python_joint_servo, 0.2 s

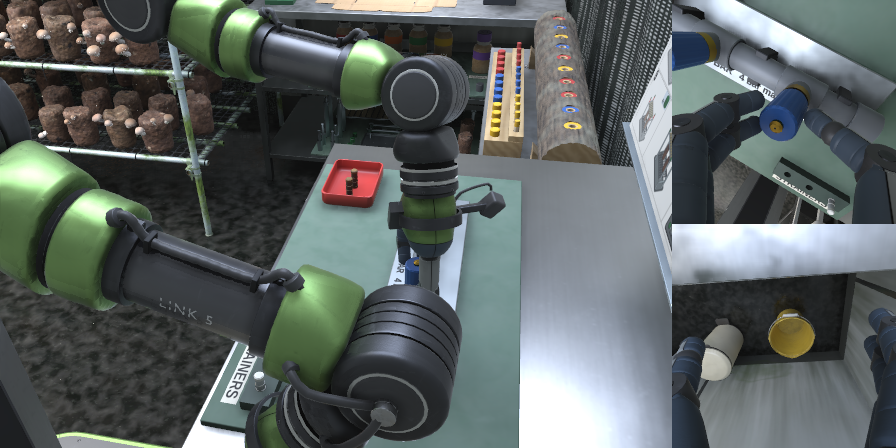R joints 5 45 32 -3 -116 -5, 625 -271 87, 0 0 -100, 100 0 0, 126, tips 0 -75 146, 12 74 147, -12 74 147. L joints -16 43 42 19 -73 120, 679 50 117, -9 30 -95, 28 -91 -31, 32, tips 0 25 145, 12 -24 147, -12 -24 147. Torso joints 829. Base. Camera 728 -549 617, -20 79 -58, 98 21 -4
right.servo_j([0.081, 0.778, 0.553, -0.058, -2.026, -0.088])
right.gripper.move(0.126)
right.move_thumb(0.000, -0.075, 0.146)
right.move_index(0.012, 0.074, 0.147)
right.move_middle(-0.012, 0.074, 0.147)
left.servo_j([-0.281, 0.745, 0.737, 0.330, -1.280, 2.087])
left.gripper.move(0.032)
left.move_thumb(0.000, 0.025, 0.145)
left.move_index(0.012, -0.024, 0.147)
left.move_middle(-0.012, -0.024, 0.147)
torso.move(0.829)
base.move(0.000, 0.000, 0.000)

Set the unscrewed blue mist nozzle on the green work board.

left.servo_j([-0.285, 0.734, 0.758, 0.378, -1.522, 1.474])
left.gripper.move(0.035)
left.move_thumb(0.000, 0.026, 0.145)
left.move_index(0.012, -0.026, 0.147)
left.move_middle(-0.012, -0.026, 0.147)
